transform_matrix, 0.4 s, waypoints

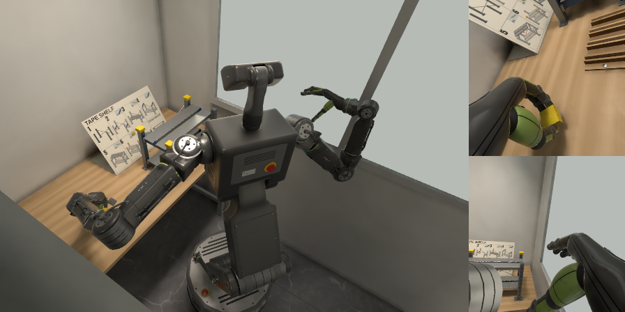R 118 -318 1246, 41 65 -64, 81 7 58, 96, tips 15 -12 123, 21 106 124, 4 106 125, -13 107 122, -28 104 102. L 197 556 829, 0 1 -100, -97 25 0, 25, tips 15 -28 124, 23 -68 125, 6 -68 125, -10 -41 57, -22 -41 52. Base. Camera -631 392 1863, 64 -34 -69, -39 -92 8
right matrix: -0.416 0.814 0.405 0.118 0.759 0.066 0.648 -0.318 0.501 0.577 -0.645 1.246; gripper: 0.096; thumb: 0.015 -0.012 0.123; index: 0.021 0.106 0.124; middle: 0.004 0.106 0.125; ring: -0.013 0.107 0.122; little: -0.028 0.104 0.102
left matrix: -0.246 -0.969 -0.003 0.197 -0.969 0.246 0.005 0.556 -0.004 0.004 -1.000 0.829; gripper: 0.025; thumb: 0.015 -0.028 0.124; index: 0.023 -0.068 0.125; middle: 0.006 -0.068 0.125; ring: -0.010 -0.041 0.057; little: -0.022 -0.041 0.052
base: 0.000 0.000 0.000

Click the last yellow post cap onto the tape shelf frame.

right matrix: -0.416 0.815 0.404 0.118 0.758 0.065 0.649 -0.318 0.503 0.576 -0.645 1.246
left matrix: -0.251 -0.968 -0.003 0.198 -0.968 0.251 0.004 0.553 -0.004 0.004 -1.000 0.833; gripper: 0.010; thumb: 0.017 -0.054 0.115; index: 0.022 -0.053 0.121; middle: 0.006 -0.054 0.120; ring: -0.010 -0.043 0.056; little: -0.021 -0.041 0.052
